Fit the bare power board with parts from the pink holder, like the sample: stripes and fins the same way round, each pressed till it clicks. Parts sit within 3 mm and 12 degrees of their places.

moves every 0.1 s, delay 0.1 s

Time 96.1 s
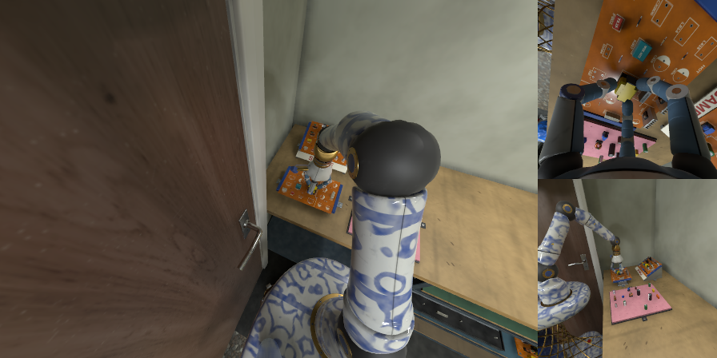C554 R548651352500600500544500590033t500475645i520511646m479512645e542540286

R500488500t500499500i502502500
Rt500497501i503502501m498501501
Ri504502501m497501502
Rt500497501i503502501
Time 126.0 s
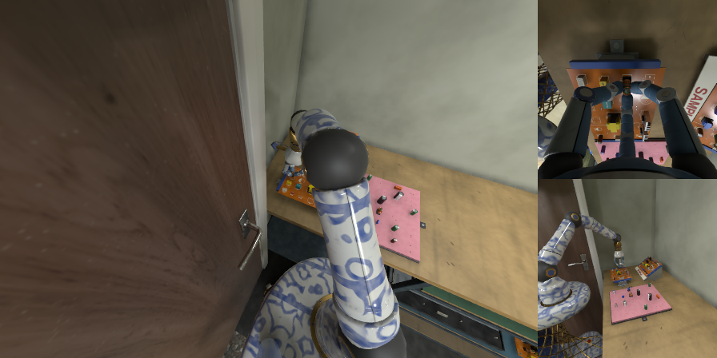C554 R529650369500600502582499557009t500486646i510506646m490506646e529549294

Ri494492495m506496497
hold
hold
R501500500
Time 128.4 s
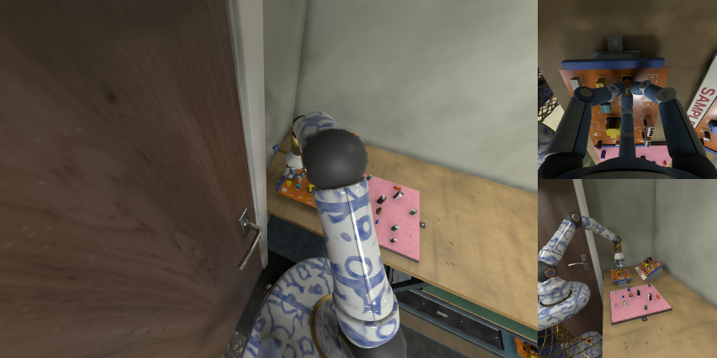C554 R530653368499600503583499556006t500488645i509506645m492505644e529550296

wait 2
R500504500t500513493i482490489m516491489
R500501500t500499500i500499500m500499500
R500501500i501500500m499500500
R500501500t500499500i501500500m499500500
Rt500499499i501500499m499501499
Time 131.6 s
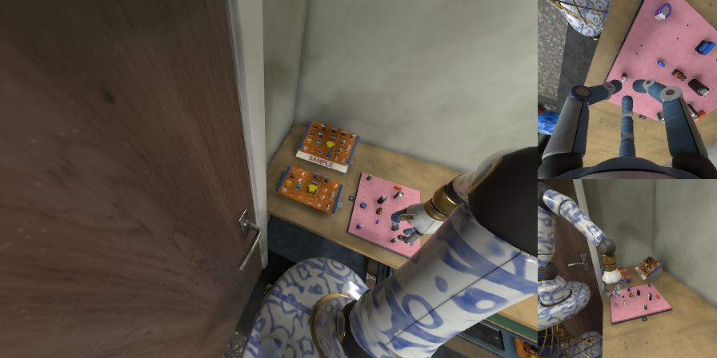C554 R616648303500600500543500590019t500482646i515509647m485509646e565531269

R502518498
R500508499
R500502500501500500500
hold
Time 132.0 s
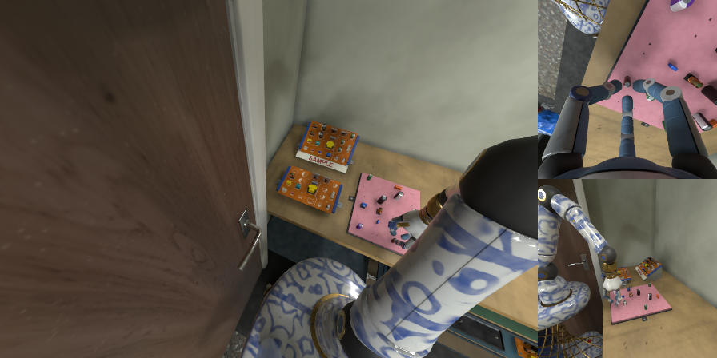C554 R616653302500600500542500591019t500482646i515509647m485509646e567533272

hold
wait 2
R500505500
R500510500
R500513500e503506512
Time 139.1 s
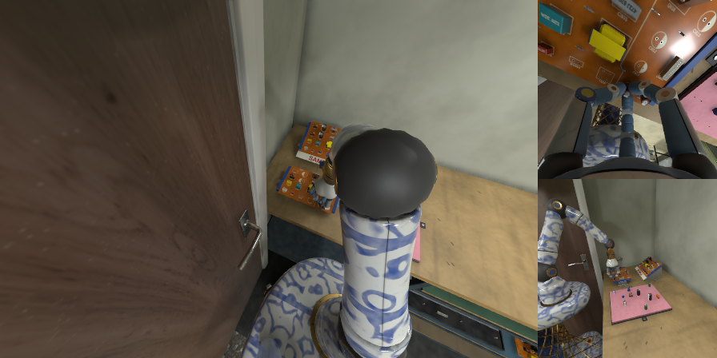C554 R554653336500600500591500458007t500488645i510505645m490506645e534536278

Rt500499499i501501499m499501499
Rt500499499i501501499m499501499
Rt500499499
R501499500t500499499i501501500
R501494500
R500489500
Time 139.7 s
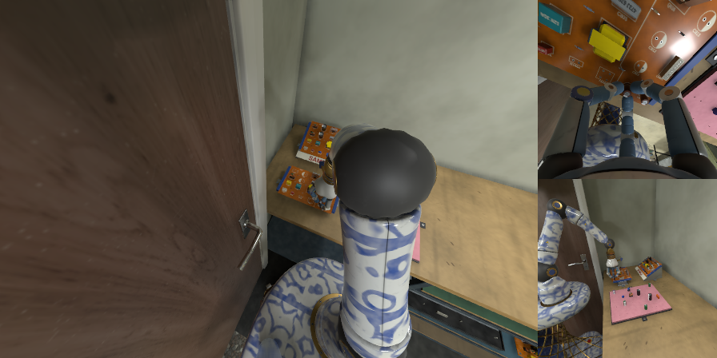C554 R554653336500600500591500458013t500485645i512507645m488508645e534536278

R500488500
R500491500t500499501i501501501m499501501
R500495500t500498502i502501501m498501501
Rt500497502i502502501m497501501
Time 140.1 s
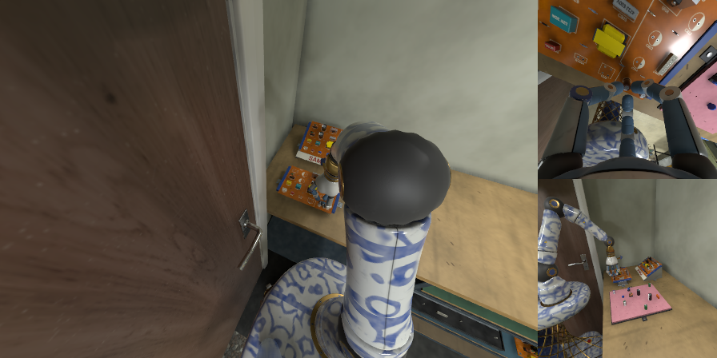C554 R554649336500600500591500458014t500485644i513507645m487508645e535535276

Ri502501501
Ri502501501m498501501
R501499499t500501501i499500501m501499501
R503496498t500502499i497498499m502499499
R508492497500501500500t500501500i499499500m501499500
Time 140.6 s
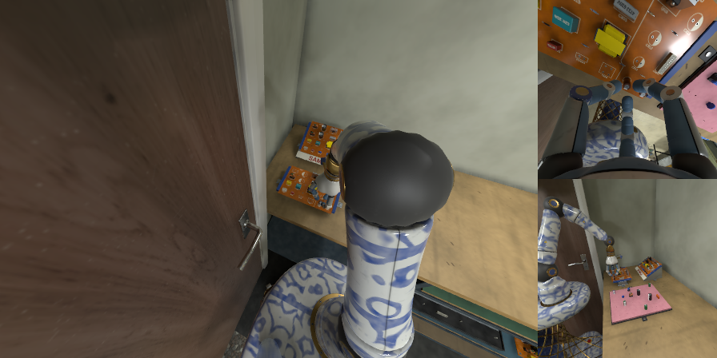C554 R554648336500600500591500458020t500482647i515509647m485509646e535535275

R520490494500504500500
R533491489500507500500
R546493485500512500500
R555495482500516500500
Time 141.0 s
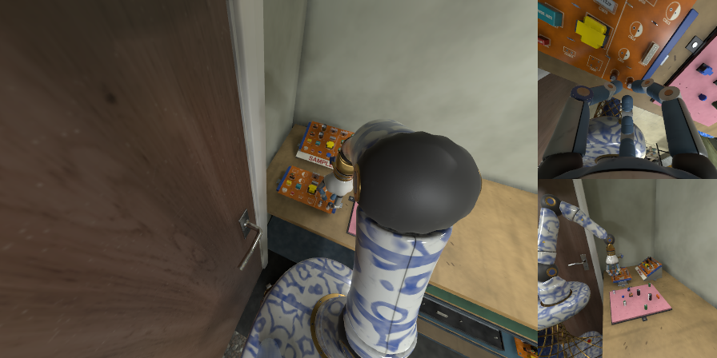C554 R565644333500600500587500451017t500483646i514508646m486508646e541532272

R560498480500519500500
R562502479500520500500
R560507480500519499500
R557512481500517499500e515511523
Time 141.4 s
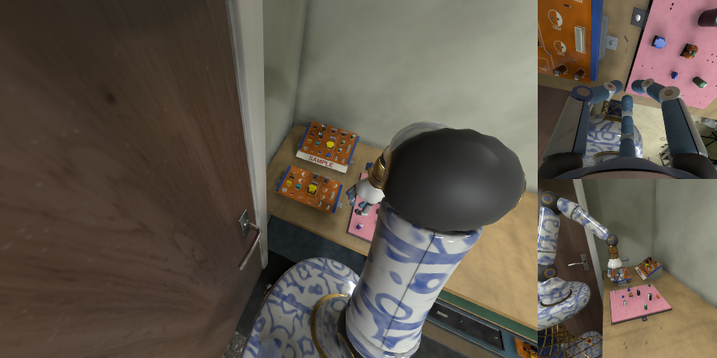C554 R587644326499600500573501432017t500483646i514508646m486508646e547532274

R544518485499513499500e514513525
R529521490499509499500e514513522
R515518495500505499500e509509515
R506512498
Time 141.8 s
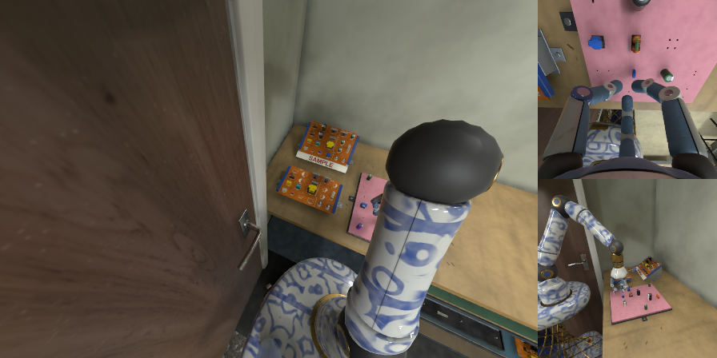C554 R606651319500600499559500419017t500483646i514508646m486508646e553537284

R501506500
hold
hold
hold
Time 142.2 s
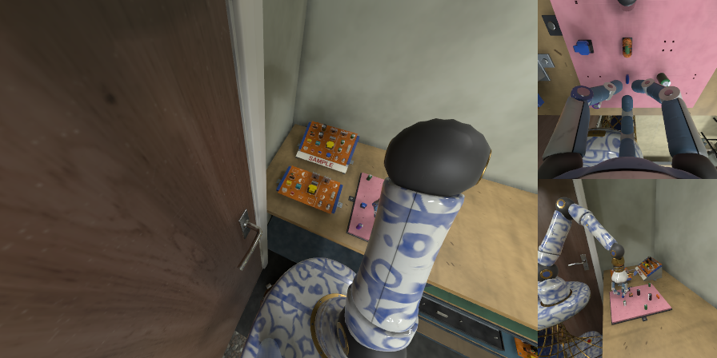C554 R608654319500600500557500418017t500483646i514508646m486508646e554539286

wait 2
R500505500
R501510500
R501513501
R500513500
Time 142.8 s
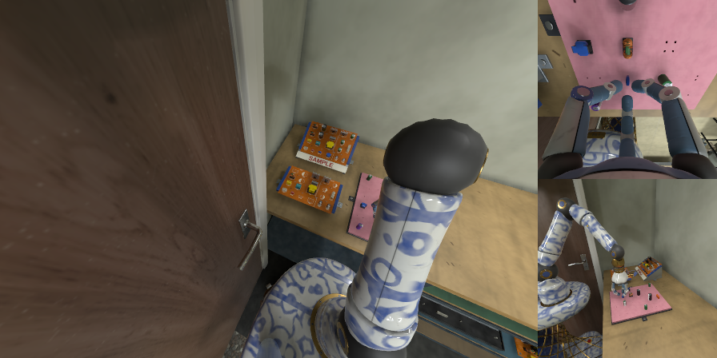C554 R608656319500600500557500418017t500483646i514508646m486508646e555540287

R500509500
R500505500
hold
hold
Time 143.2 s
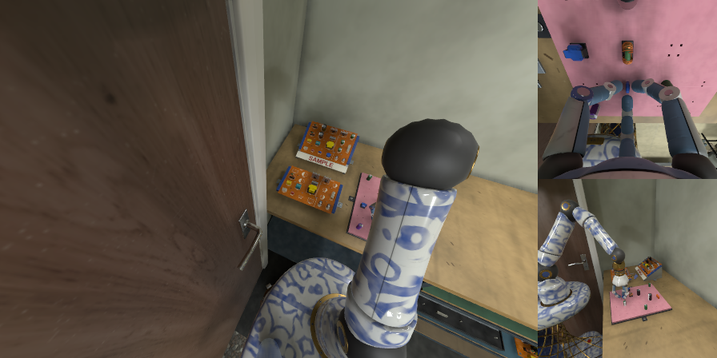C554 R608660319500600500557500418017t500483646i514508646m486508646e556541290

R500500500
hold
Rt500502500i498499500m502499500
Rt500505500i496498500m504498500
hold
Rt500505500i496498500m504498500
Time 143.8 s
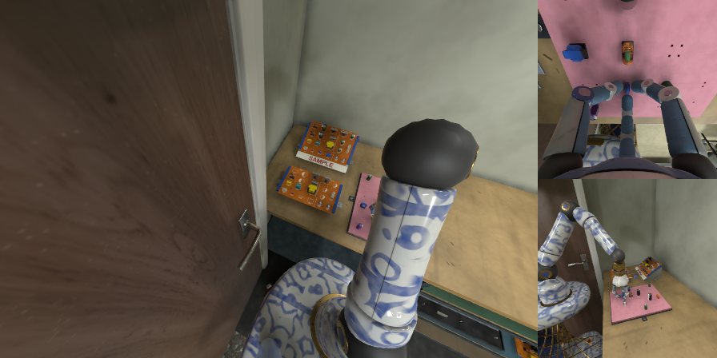C554 R608660319500600500557500418014t500485647i513507647m487507646e556542290

Rt500505500i496498500m504498500
Rt500503500i498499500m504498500
Rt500501499m501499499
Rt500504498i494496497m505497497
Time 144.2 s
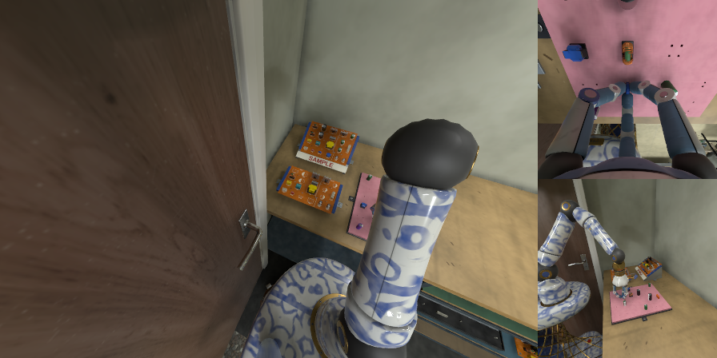C554 R608660319500600500557500418006t500490647i510506647m490506647e556541290

Rt500507496i490494494m509495495
Rt500508496m509495495
R500499500i490494494
R500494499
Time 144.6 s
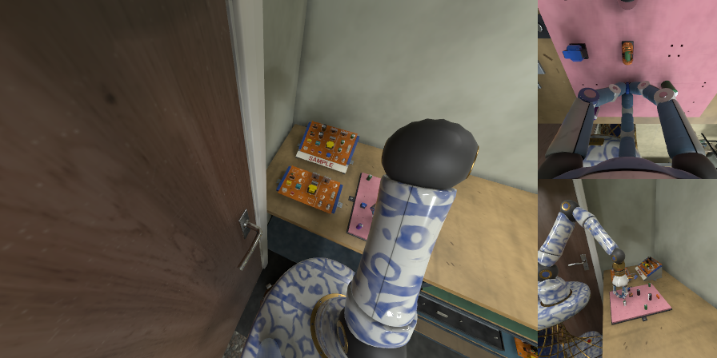C554 R608660319500600500557500418004t500490646i509505647m492505646e556541290

R499487500500499500500
R494477502500495500500
R485470505500490500500
R469471511500480500500
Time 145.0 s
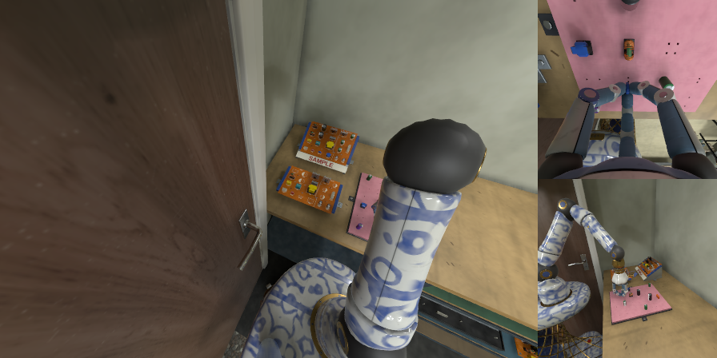C554 R606653320501600500561500421004t500490646i509505647m492505646e553537283

R453477517500471500500
R443485521501464500500
R439491522501459501500
R439495522500457501500
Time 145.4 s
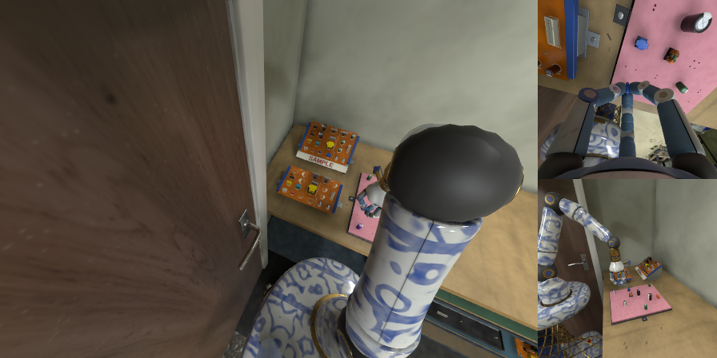C554 R589645326501600501585500448004t500490646i509505647m492505646e548533275

R440498522500457500500
R439500522501457500500i491493494
R439501522501458501500
R440503523501462501500
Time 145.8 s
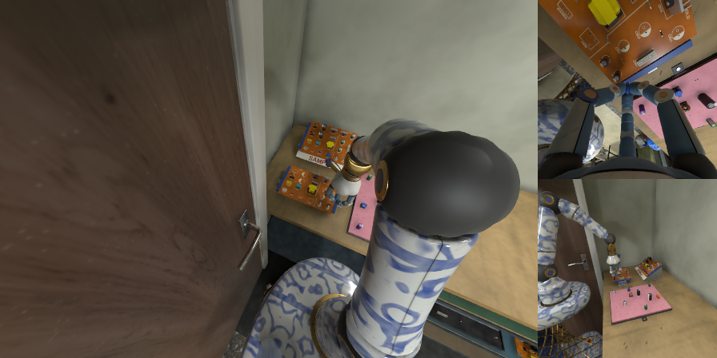C554 R563644335501600501600499508004t500490646i509505647m492505646e543532272

R443507521501467501500
R455511516501477501500
R469514511501486501500e485510512
R486513506
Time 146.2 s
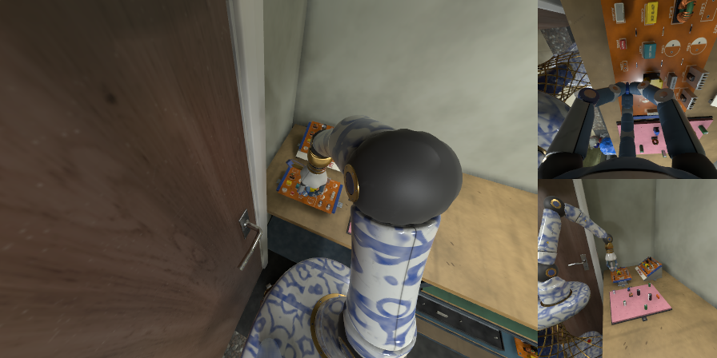C554 R538648344500600502584499555004t500490646i509505646m492505646e535536278

R498510502
R503506499
R502503499500500500500
hold
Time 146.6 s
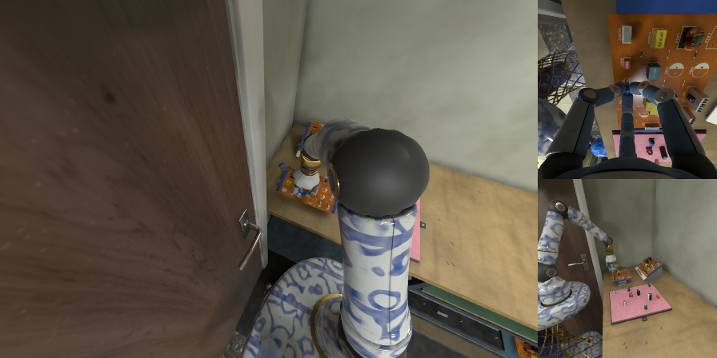C554 R536651344499600502582499557004t500490646i509505646m492505646e533537279

R501500500
hold
hold
hold
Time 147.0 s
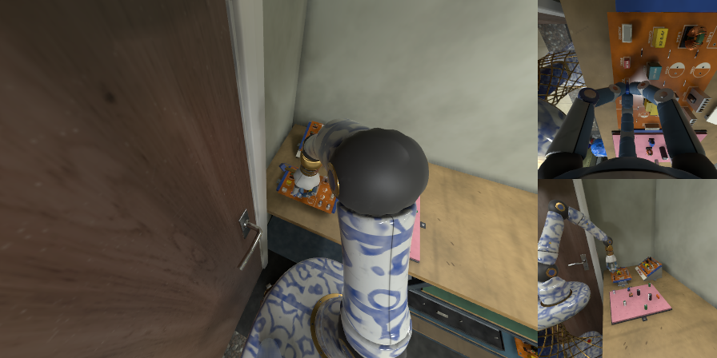C554 R536651344500600502582499557004t500490646i509505646m492505646e534537279

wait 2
R500501500
R500502499
R501503499
R502504499
R501504499
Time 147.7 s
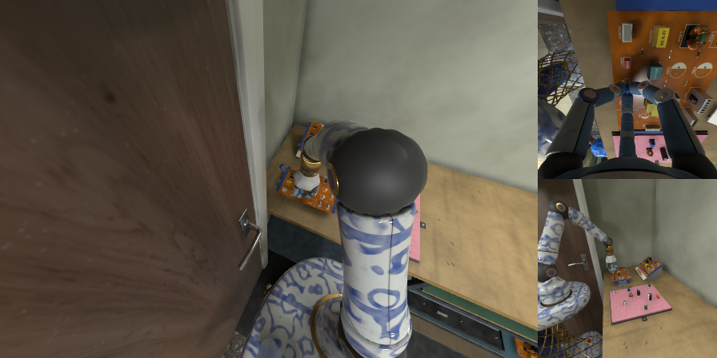C554 R537652344500600502582499557004t500490646i509505646m492505646e534537280

hold
R500501500
Ri492492494
hold
